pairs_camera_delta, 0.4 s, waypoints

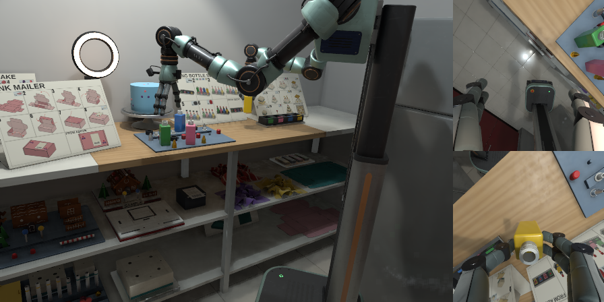R 113 -281 1752, -6 95 32, -100 -5 -3, 36, tips 0 -26 145, 12 27 146, -12 26 146. L -202 -154 1184, -6 95 32, 29 -29 91, 126, tips 0 75 145, 12 -74 147, -12 -74 147. Base. Camera 466, 6 -95 -32

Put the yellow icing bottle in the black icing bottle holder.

R: position x=+4 y=-4 z=+6 rotation rx=-0.2 ry=+1.7 rz=+0.6 grip=-15 thumb thumb_x=+0 thumb_y=+26 thumb_z=-10 index index_x=+0 index_y=-19 index_z=-7 middle middle_x=+0 middle_y=-19 middle_z=-7 | L: position x=+0 y=+0 z=-1 rotation rx=+0.1 ry=+0.0 rz=+0.0 | base forward=+0 left=+0 turn_left=+0.0
